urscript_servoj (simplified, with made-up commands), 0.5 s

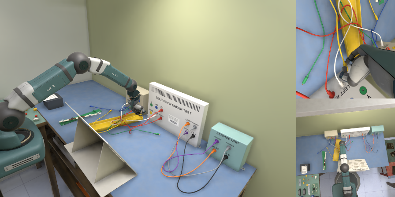R joints -2 56 70 32 -103, 750 -7 84, 45 -57 -69, 2 78 -63, 0, tips 17 36 106, 19 56 108, 7 45 62. Torso joints 623. Base. Camera 16 -795 720, 63 65 -43, 73 -68 5
servoj([-0.0417, 0.9773, 1.2301, 0.5554, -1.8022])
rq_move(255)
set_thumb([0.017, 0.036, 0.106])
set_index([0.019, 0.056, 0.108])
set_middle([0.007, 0.045, 0.062])
set_torso([0.623])
set_base([0.000, 0.000, 0.0000])

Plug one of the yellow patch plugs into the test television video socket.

servoj([-0.0455, 1.1856, 0.8667, 0.7387, -1.8884])
set_thumb([0.018, 0.045, 0.102])
set_index([0.021, 0.047, 0.103])
set_middle([0.007, 0.045, 0.063])
